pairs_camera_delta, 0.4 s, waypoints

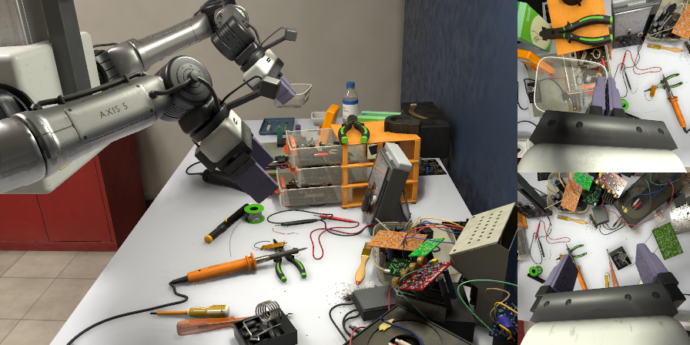R 4 3 726, 67 68 31, 4 39 -92, 94. L 64 -176 1112, 69 67 25, -27 57 -77, 3. Base. Camera 1322, -7 -92 -39

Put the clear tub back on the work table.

R: position x=+0 y=+0 z=+0 grip=+1 | L: position x=+31 y=+70 z=-134 rotation rx=+0.1 ry=-1.5 rz=-0.7 grip=-3
